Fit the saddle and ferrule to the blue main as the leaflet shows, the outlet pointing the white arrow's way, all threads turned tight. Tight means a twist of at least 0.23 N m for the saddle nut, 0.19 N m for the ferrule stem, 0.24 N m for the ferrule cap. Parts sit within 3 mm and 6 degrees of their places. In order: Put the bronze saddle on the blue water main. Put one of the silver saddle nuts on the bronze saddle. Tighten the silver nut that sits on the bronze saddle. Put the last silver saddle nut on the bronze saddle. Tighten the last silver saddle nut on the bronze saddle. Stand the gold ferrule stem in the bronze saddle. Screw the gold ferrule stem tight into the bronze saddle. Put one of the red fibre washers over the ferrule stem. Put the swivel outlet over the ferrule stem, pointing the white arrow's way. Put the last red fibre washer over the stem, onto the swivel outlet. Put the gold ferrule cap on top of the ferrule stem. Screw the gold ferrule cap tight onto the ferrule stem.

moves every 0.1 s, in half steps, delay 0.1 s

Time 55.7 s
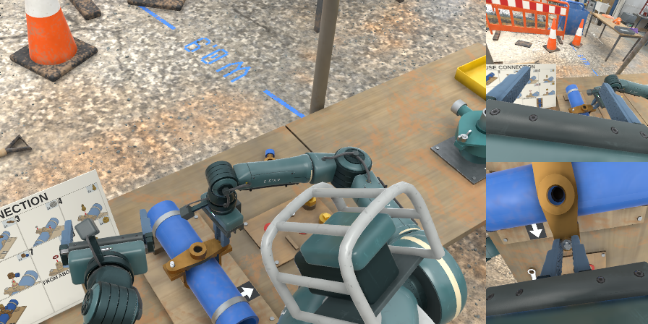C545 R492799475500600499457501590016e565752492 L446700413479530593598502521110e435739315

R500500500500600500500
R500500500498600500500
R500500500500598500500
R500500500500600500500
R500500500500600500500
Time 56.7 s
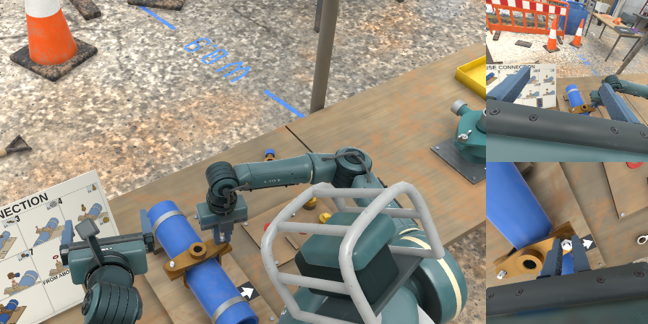C545 R492799476500600499599500513016e565752492 L446700412479530593598502521110e435739315

R500500500500556500500
R500500500500538500500
R500500500500524500500
R500500500500514500500
hold
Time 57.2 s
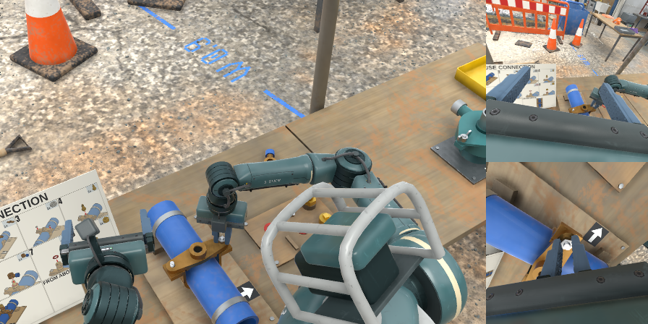C545 R492799475500600499598500483016e565752492 L446700413479530593598502521110e435739315

hold
R500500500500504500514
hold
hold
hold
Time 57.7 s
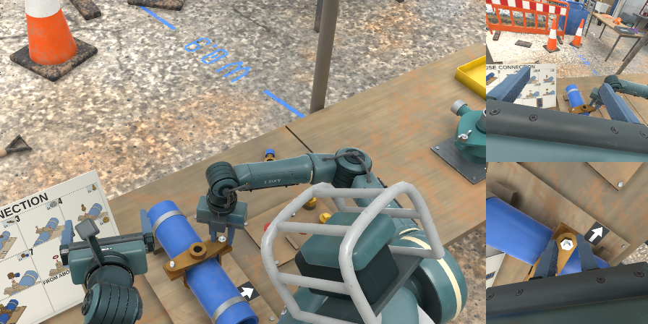C545 R492799475500600499598500481030e565753492 L446700412479530593598502521110e435739315

R500498500
R500488500
R500476500
R502460502
R504452504500498500500
R513470513500492500500
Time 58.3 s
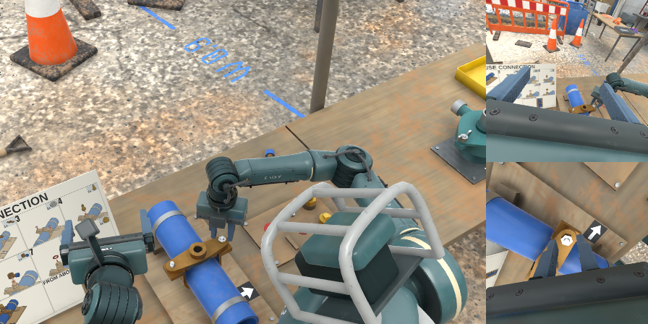C545 R493792476500600500598500481030e565748492 L446700412479530593598502521110e435739315

R526496526500486500500
R541516541500478500500
R554530552500470500500
R565538566500464500500
R574542575500458498497
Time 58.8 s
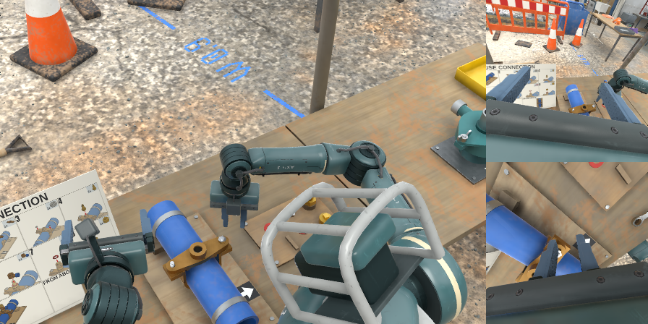C545 R503795486499600500600501501030e579752496 L446700412479530593598502521110e435739315

R576544575500456498500
R576544577502456500500
R576544577502458500500
R576544577500458500500
R573542573500458498500
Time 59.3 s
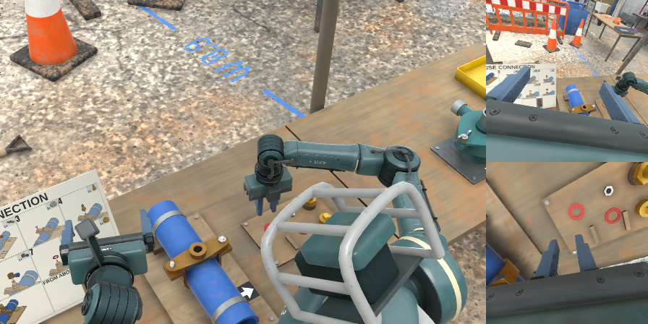C545 R524807507499600500591501541027e600757498 L446700412480530593598502521110e435739315

R567538565500462498500
R552534552502470500500
R539530539502478500500
R522526523500488500500
R509524507500494500500
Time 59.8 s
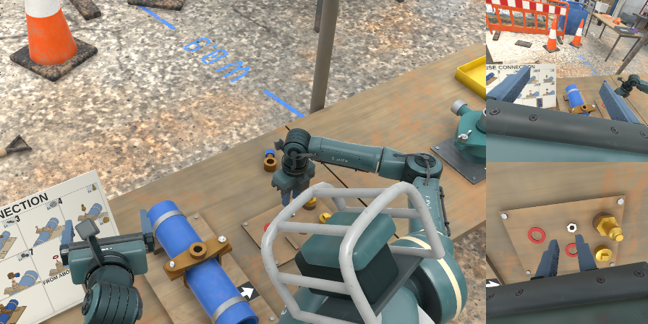C545 R539816522500600500576500565027e609760496 L446700412479530593598502521110e435739315

R502516502
hold
hold
hold
R498510500
R498522500
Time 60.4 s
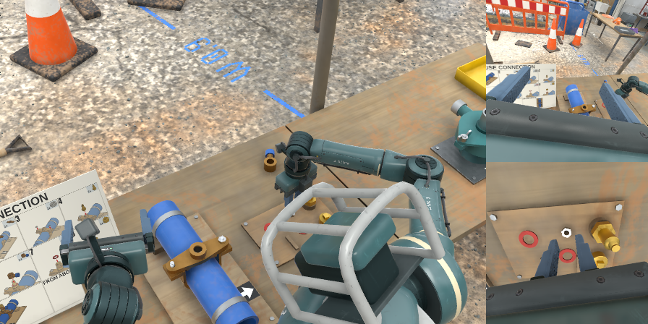C545 R539819523500600500575500566027e609761496 L446700412479530593598502521110e435739315

R500536498
R498544498
R500540500e494508500
R500528500
R500512500
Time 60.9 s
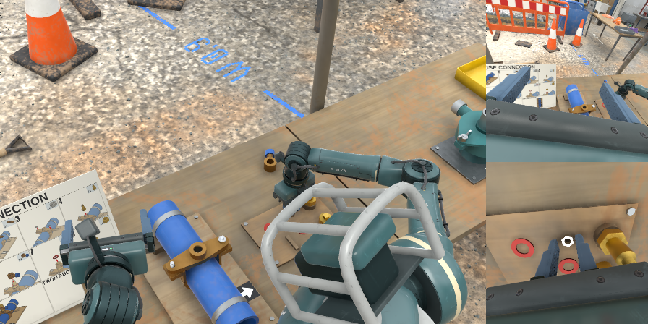C545 R539829522500600500575500566027e609764496 L446700413479530593598502521110e435739315

R500504500
hold
hold
R500500500500500500473
hold
hold
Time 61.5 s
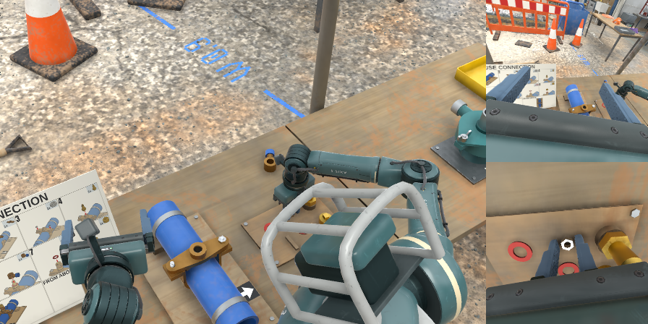C545 R539830522500600500575500566017e608765496 L446700412479530593598502521110e435739315

hold
R500498500
R500488500
R500474500
R498456498
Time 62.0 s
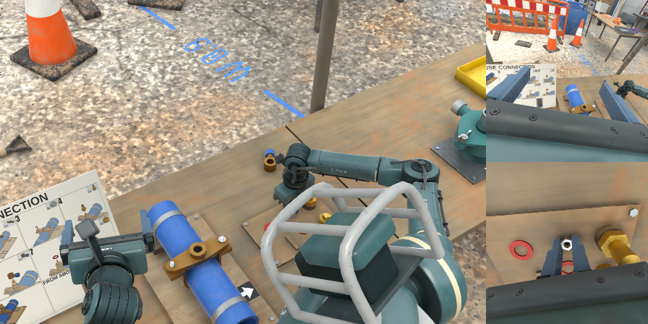C545 R539827522500600500575500566016e609764496 L446700413479530593598502521110e435739315

R491442493
R476440478500494500500
R457446463500490500500
R440446450500486498500
R430440441498484500500
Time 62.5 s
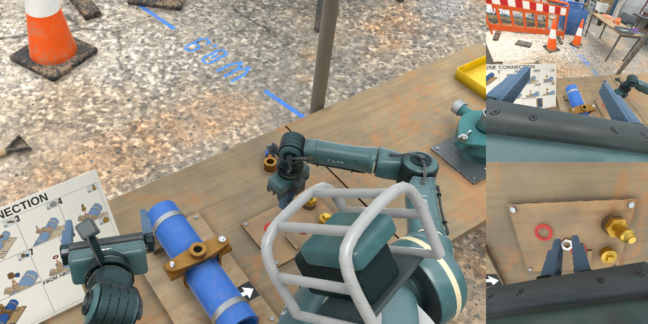C545 R530812515500600500571500571016e603758497 L446700413479530593598502521110e435739315

R425438435498482500500
R427440433500482500500
R425442433500482500500
R423446433498482502500
R419454430498482502500
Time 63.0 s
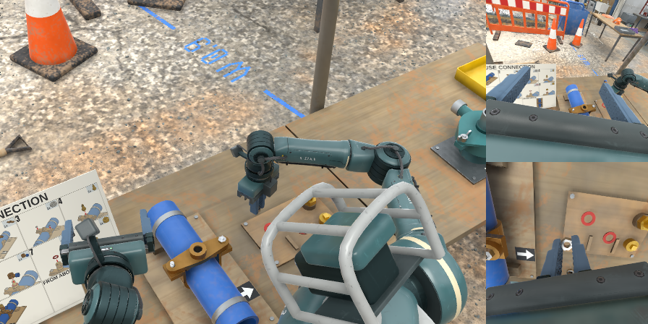C545 R509795497499600499557501582016e584751497 L446700413479530593598502521110e435739315

R419464428500482500500
R417474426500482500500
R414482424500482502500
R412492424500480502500
R413500426500482500500
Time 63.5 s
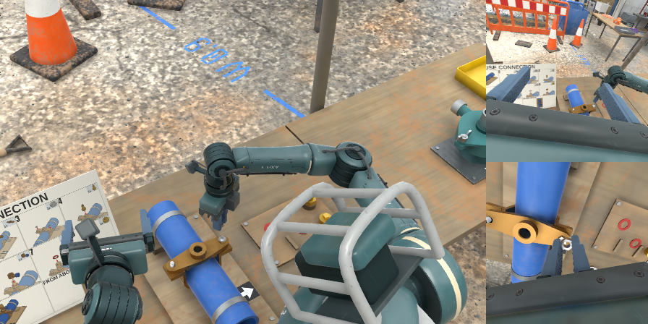C545 R486789476499600499541501591016e559747489 L446700412479530593598502521110e435739315

R415504426500482500500
R421506429500484502500
R434506441498486502500
R451506455500490502500
R472512476500494502500
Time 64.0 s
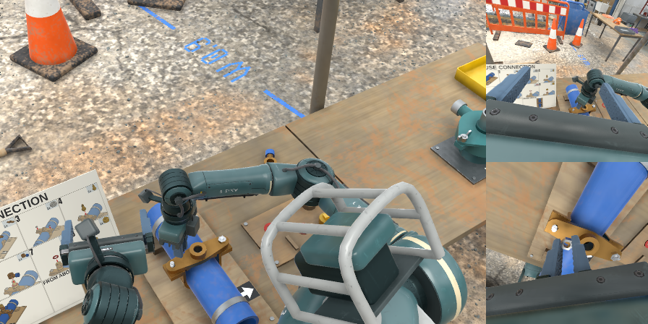C545 R466790459500600498528502596016e540746475 L446700412479530593598502521110e435739315

R487516489
R496512496
hold
hold
hold
R498502502
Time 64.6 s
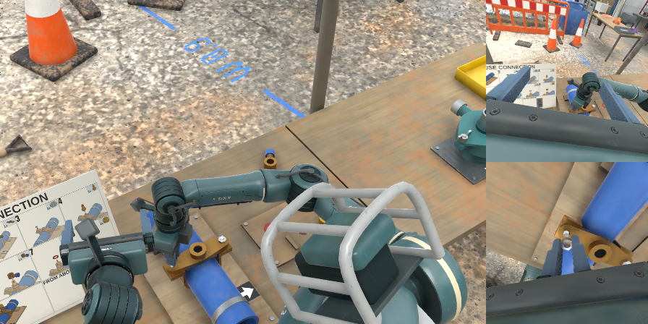C545 R465793457499600498527502596016e538747474 L446700412479530593598502521110e435739315

R496506502
R494510500502500500500
R494510500
R496510500
R498510500
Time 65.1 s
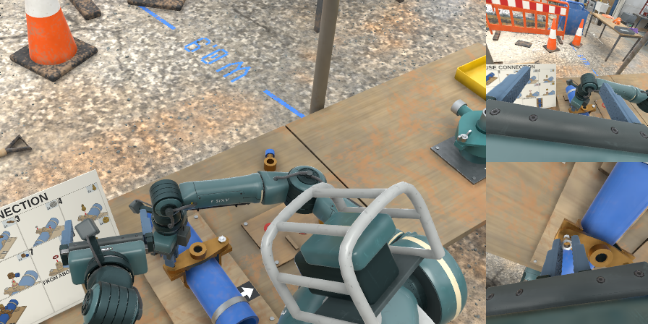C545 R464795457499600499528501596016e537748473 L446700412479530593598502521110e435739315

R500510500
R500512500
R500512500
R500510500
hold
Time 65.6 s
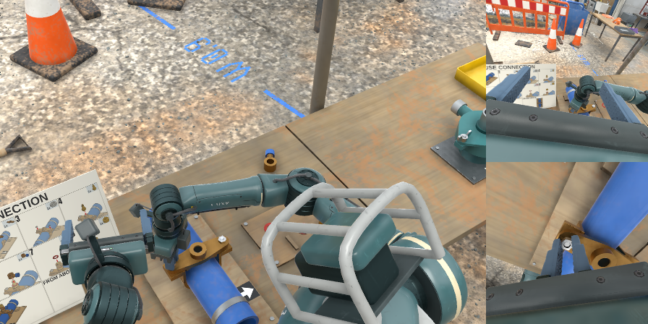C545 R464798457499600499527501596016e537750473 L446700412479530593598502521110e435739315

hold
R500500500
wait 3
R500500500500500500505
R500502500
R500504502500502502500
R500504502500530502500
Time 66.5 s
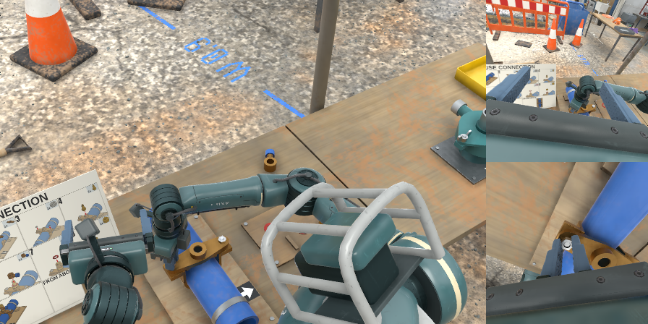C545 R464798457499600499528501596016e538750473 L446700412479530593598502521110e435739315

R500504502498568500500
R500504502498588500500
R500504502498592500500
R500504502498592500500
R500504500500594500500
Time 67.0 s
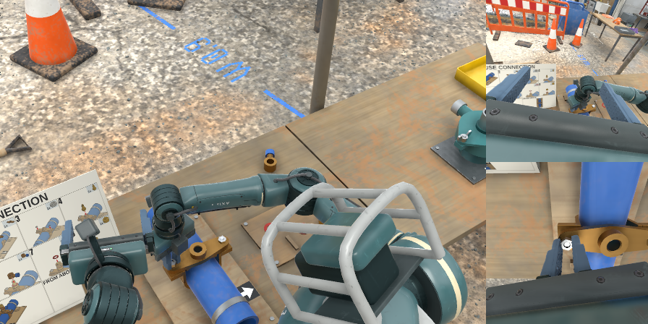C545 R464798457499600499581502558016e538750473 L446700412479530593598502521110e435739315

R500504500500592500500
R500504500498590500500
R500504500498592500500
R500504500498590500500
R500500500498560500500
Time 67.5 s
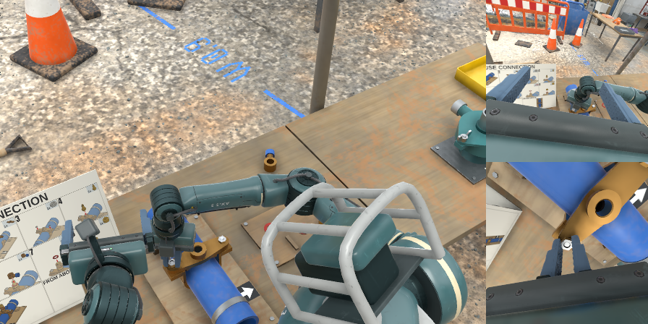C545 R464798457499600500597501476016e537749473 L446700412479530593598502521110e435739315

R500494500500524500500
R500492500
hold
hold
R498496500500500500511
R498500500500494500500
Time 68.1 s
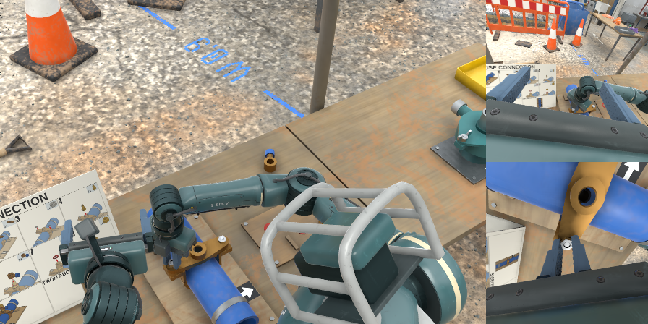C545 R464798457499600500591500458016e537749473 L446700413479530593598502521110e435739315

R500502500500454500500
R500504500500414500500
R500502502502396500500
R500502500502390500500
R500502500502390500500
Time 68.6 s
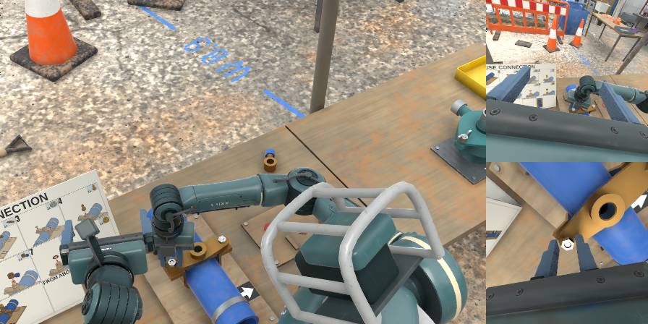C545 R463798457499600500598501521027e537749473 L446700412479530593598502521110e435739315

R500500500500390500500
R500500500500392500500
R500500500502392500500
R500500500502392500500
R500500500502390500500
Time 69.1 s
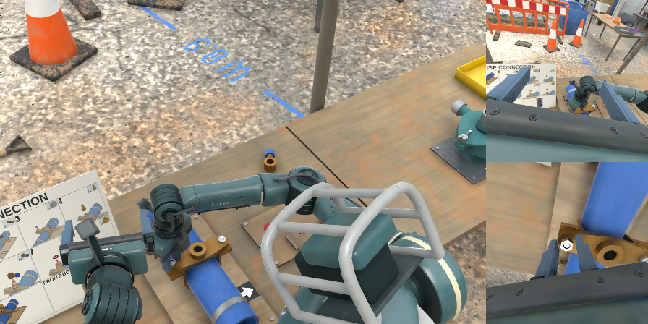C545 R463798457499600499532501595027e538749473 L446700412479530593598502521110e435739315

R500500500500390500500
R500500500500392500500
R500500500502392500500
R500500498502392500500
R500498498502392500500
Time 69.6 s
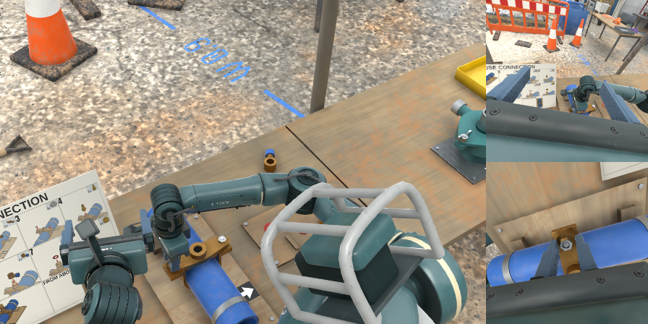C545 R463798457499600499434500575027e538749473 L446700412479530593598502521110e435739315

R500500500502392500500
R502500500500392498500
R500500500500392498500
R500500500502390500500
R500500500502398500500
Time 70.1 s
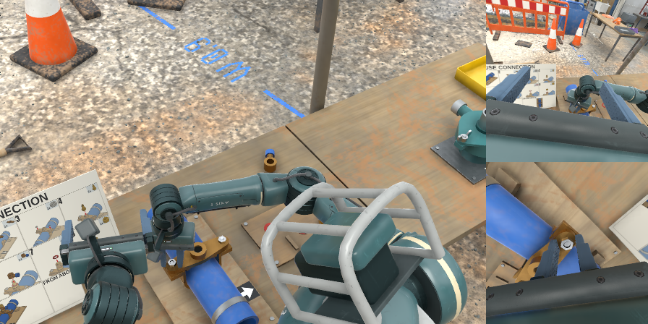C545 R463798457500600499402499482027e537748473 L446700412479530593598502521110e435739315

R500500502500432500500
R500500500500476500485
R500500500500536500500e500508500
R500500500500586500500
R500500500498606500500
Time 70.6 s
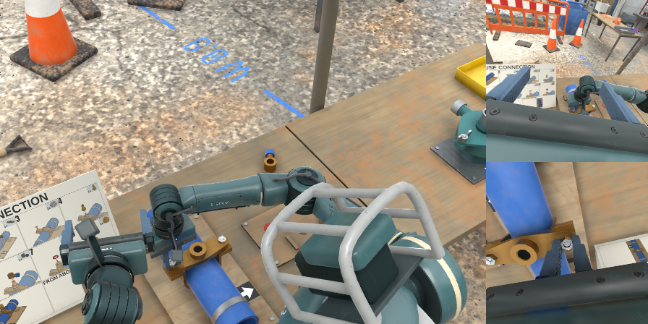C545 R464798457500600499407499464017e537749473 L446700412479530593598502521110e435739315

R500500500498610500500
R500500500498612500494
R498500500500610502500
R498500500500610502500
R498500500498610502500
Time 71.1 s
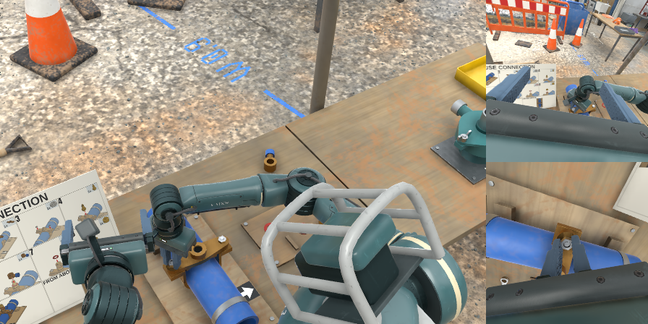C545 R464798457499600499422500562016e537749473 L446700412479530593598502521110e435739315

R498500500498610502500
R498500500498610502500
R498500500498610502500
R498500500498612500500
R498500502498610500500
